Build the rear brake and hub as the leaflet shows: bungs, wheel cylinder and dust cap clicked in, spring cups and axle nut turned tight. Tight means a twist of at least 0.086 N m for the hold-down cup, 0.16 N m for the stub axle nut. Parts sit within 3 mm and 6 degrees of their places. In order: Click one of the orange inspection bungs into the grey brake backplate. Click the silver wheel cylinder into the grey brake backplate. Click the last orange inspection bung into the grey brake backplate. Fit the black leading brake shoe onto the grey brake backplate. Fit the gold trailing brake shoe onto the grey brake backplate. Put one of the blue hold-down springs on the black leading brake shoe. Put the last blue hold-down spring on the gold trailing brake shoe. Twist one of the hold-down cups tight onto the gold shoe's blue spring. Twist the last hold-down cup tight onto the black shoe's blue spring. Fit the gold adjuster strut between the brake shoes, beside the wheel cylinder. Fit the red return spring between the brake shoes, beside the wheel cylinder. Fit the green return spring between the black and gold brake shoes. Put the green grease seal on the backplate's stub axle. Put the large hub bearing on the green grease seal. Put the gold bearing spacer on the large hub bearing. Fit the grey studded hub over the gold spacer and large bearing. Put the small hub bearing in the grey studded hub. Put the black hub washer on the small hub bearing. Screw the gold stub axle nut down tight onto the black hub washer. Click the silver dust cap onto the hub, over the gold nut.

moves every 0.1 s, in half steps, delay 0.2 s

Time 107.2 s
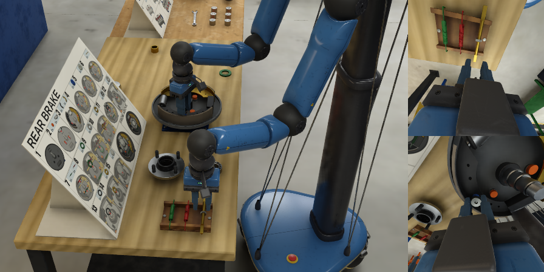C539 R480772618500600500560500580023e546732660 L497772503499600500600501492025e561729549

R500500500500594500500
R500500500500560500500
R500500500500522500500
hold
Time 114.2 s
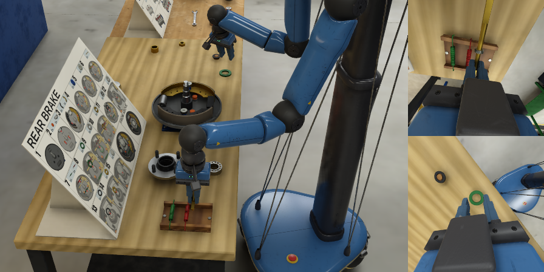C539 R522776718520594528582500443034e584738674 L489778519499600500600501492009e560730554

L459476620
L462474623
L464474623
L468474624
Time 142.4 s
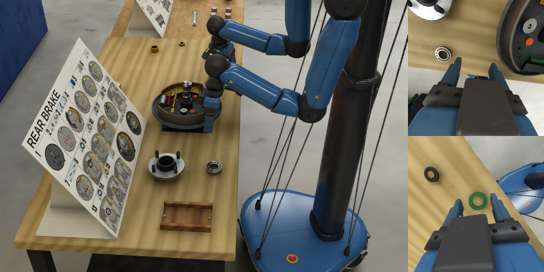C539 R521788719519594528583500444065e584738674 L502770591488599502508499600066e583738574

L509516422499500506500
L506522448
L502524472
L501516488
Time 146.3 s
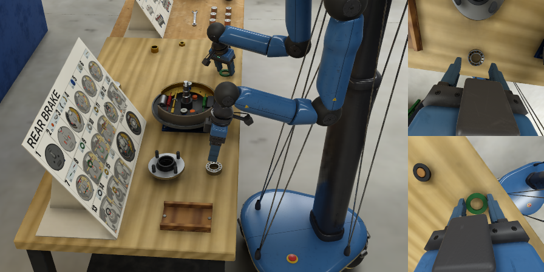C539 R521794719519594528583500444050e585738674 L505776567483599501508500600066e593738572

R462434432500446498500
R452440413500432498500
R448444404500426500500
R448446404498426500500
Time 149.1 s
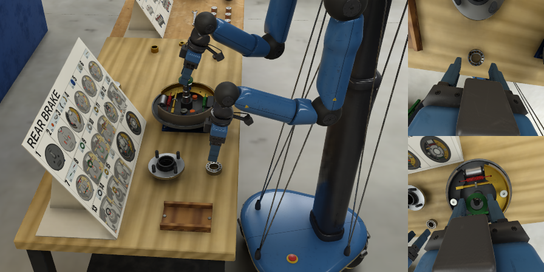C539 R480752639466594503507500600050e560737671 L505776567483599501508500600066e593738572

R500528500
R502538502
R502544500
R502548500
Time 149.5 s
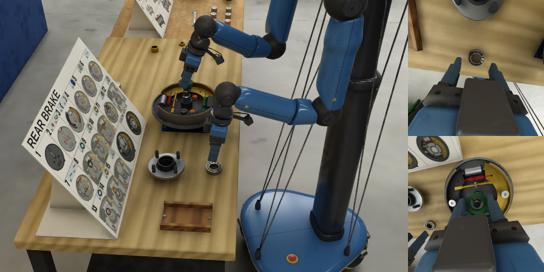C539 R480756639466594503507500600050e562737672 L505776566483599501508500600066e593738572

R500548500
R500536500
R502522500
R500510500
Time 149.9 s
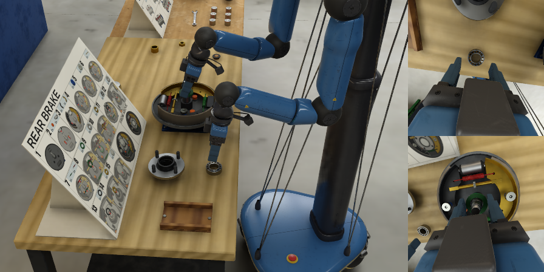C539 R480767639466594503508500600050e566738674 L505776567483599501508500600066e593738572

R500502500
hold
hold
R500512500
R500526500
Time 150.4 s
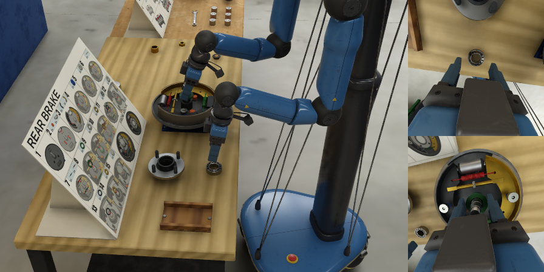C539 R480769639466594503507500600050e567738674 L505776567483599501508500600066e593738572

R500524500
R500514500
R502506500
R502502500
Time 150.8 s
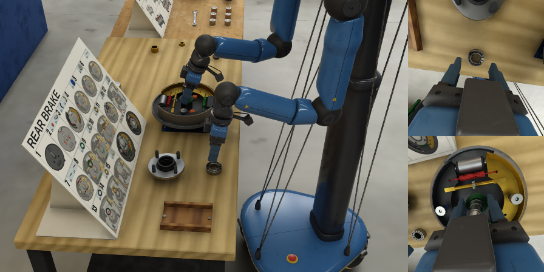C539 R480773639466594503508500600050e568738675 L505776567483599501508500600066e593738572

hold
hold
R500502500500500500510
R500500500
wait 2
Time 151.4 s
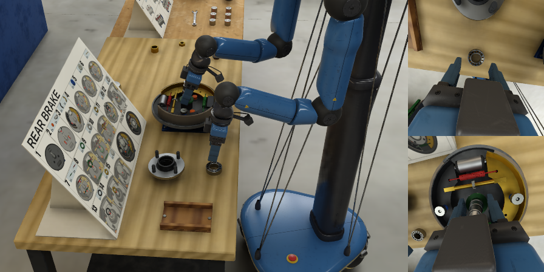C539 R480774639466594503508500600050e568738675 L505776567483599501508500600066e593738572

hold
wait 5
R500482500 L502518502
R500458500 L501536504500498502500
R499426506 L501538504
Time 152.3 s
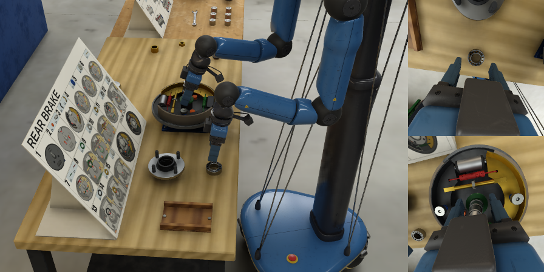C539 R480774639466594503508500600060e568738675 L505776567483599501508500600066e593738572

R499404514 L500532502
R495408530501500496500 L500522502
R489430547499502494500 L500512500
R482468580500504492500 L500504500
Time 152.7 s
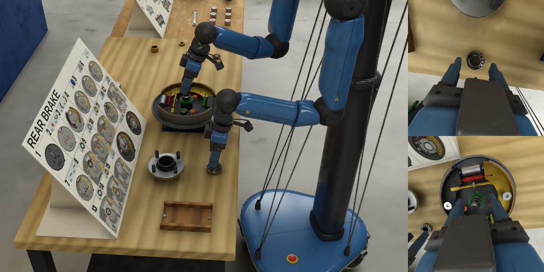C539 R480759641466594502507500600060e564738673 L505784567482598501507500600066e595738572

R478500608500506490500
R477524622499506487500
R476536624499506485500
R477538620499506485500
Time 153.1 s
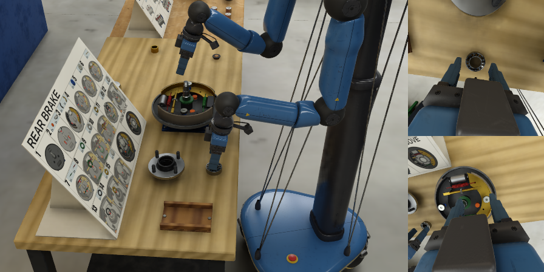C539 R477751657472596503510500600060e558737674 L505786567482598501507500600066e595738572

R479536610501506488500
R481532594500506492500
R485528577499504494500
R490526553501502494500
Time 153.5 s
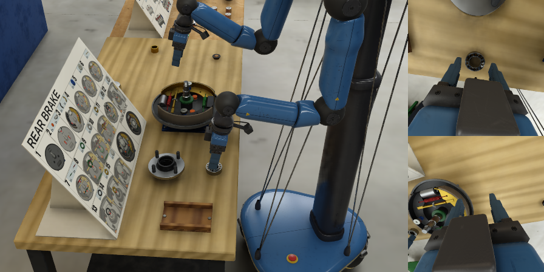C539 R472759683482598502514501599060e554736679 L505785567482598501507500600066e595738572

R493522531503502497500
R497512514
hold
hold
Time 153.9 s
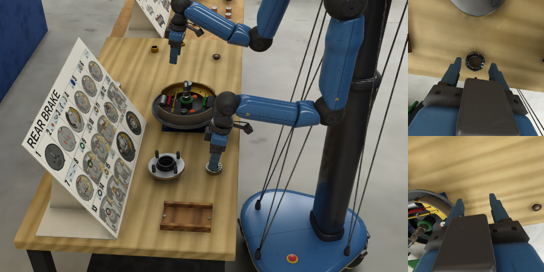C539 R469764695486599502516500599060e551735682 L505785567482598501507500600066e595738572

L500518500
L500536500
L500538500
L500530500
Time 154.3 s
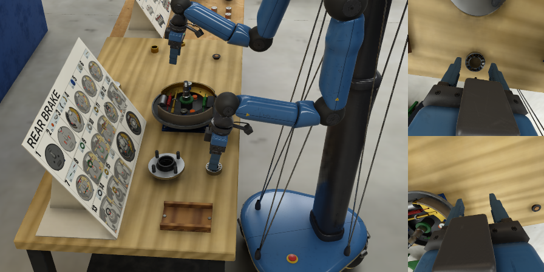C539 R469765696486599503516500599060e551735682 L505787567482598501507500600066e595738572

L500520500
R502500500 L502512500
L500506500
hold
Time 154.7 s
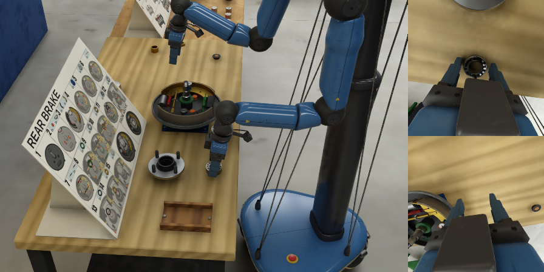C539 R469765696486599503516500599060e551735682 L505794567482598501507500600066e596738572

hold
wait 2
L502500500500500500460
L502500500500500500460
R500500500 L500498500500500500460
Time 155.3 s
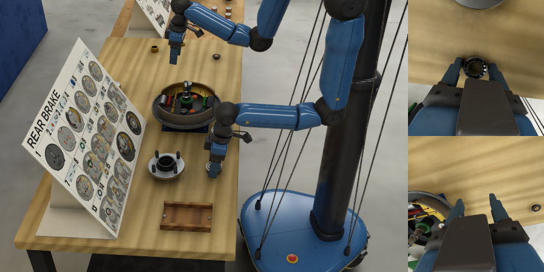C539 R469765696486599503516500599060e551735682 L505795567482598501507500600066e596738572

hold
L500500500500500500460
L500500500500500500490
L500500498500500500490
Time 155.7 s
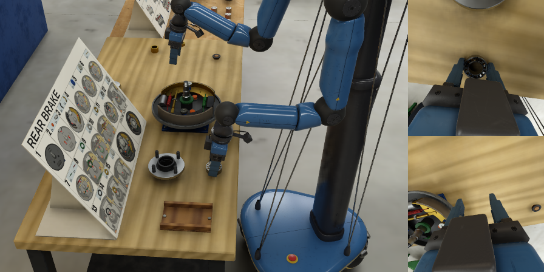C539 R469765696486599503516500599060e551735682 L505795567482598501507500600053e596738572

L500500498500500500490
hold
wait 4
L500488500
L499472504
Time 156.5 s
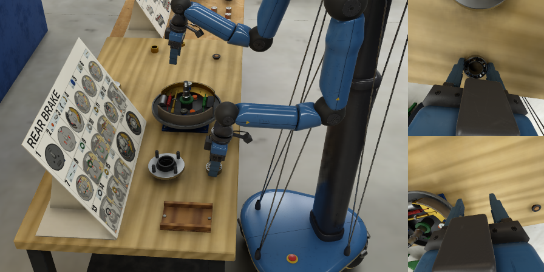C539 R469765696486599503516500599060e551735682 L505795567482598501507500600053e596738572

L493450523
L486432546
L475426572
L467430593
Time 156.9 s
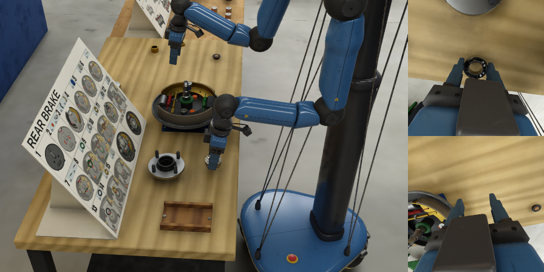C539 R469765696486599503516500599060e551735682 L504787571482598501507500600053e595738572

L465434601
L464434603
L464434603
L466434603
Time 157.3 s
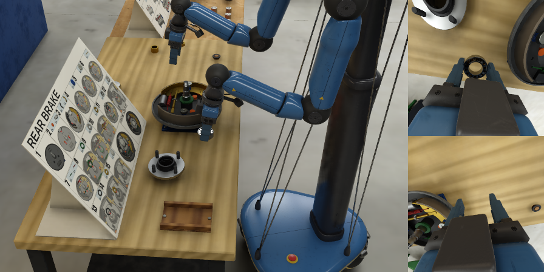C539 R469765696486599503516500599060e551735682 L498772590482598500507501600053e585738574

L466434603
L464434603
L465440601503500503500
L465448599505500505500
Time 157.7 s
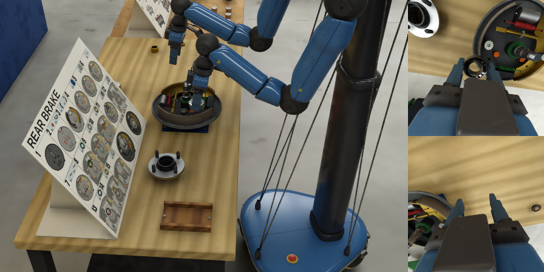C539 R469765696486599503516500599060e551735682 L490758613482598501507501600053e569735582

L471468590502500500500
L477490575499500496500
L484506552
L489514530
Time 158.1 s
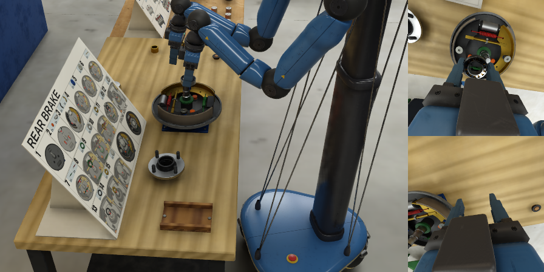C539 R469765696486599503516500599060e551735682 L483749633482598501507500600053e556728594

L495514511
L500510502
hold
hold
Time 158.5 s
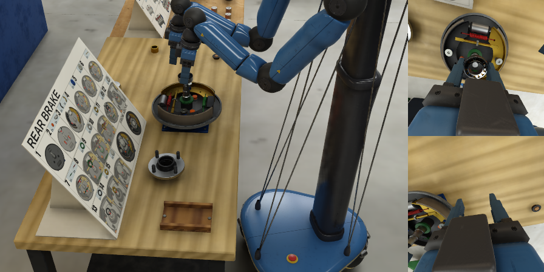C539 R469765696486599503516500599060e551735682 L481752639482598501507500600053e553725598

hold
hold
hold
hold
hold
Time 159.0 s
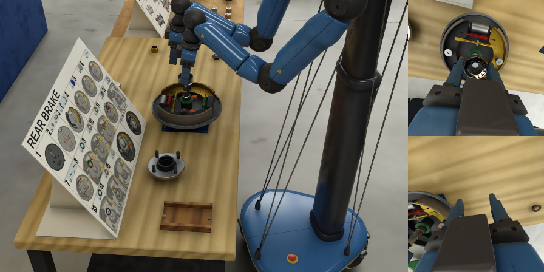C539 R469765696486599503516500599060e551735682 L481752639482598502507500600053e553725598

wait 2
L502512500
L502528498
L502540498
L500546500
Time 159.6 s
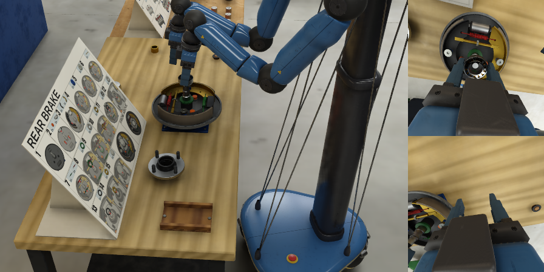C539 R469765696486599503516500599060e551735682 L481754639482598501507500600053e554725598

L500548500
L500546500
L502536498
L502522500
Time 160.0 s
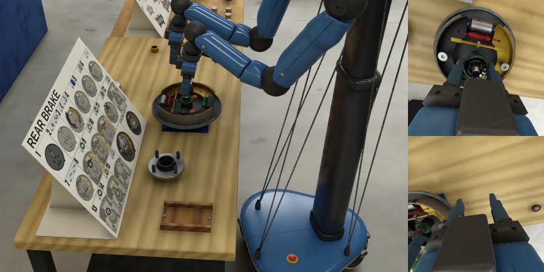C539 R469765696486599503516500599060e551735682 L481765639483598501507500600053e556727596

L500508500
hold
hold
hold
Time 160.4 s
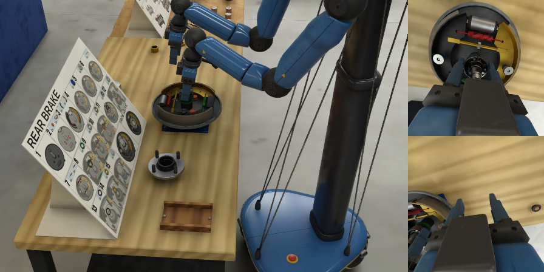C539 R469765696486599503516500599060e551735682 L481769639482598502507500600053e557728596

L500506500
L500512500
L502514500
L502510500
L500506500
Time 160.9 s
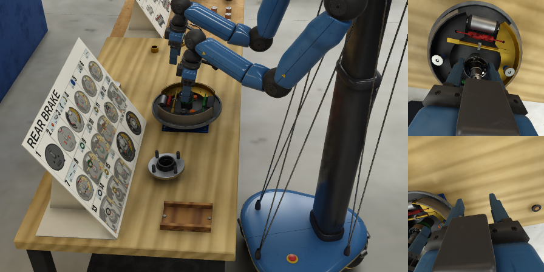C539 R469765696486599503516500599060e551735682 L481771639482598502507500600053e557728595

hold
hold
hold
L500502500500500500510
L500500500500502500509
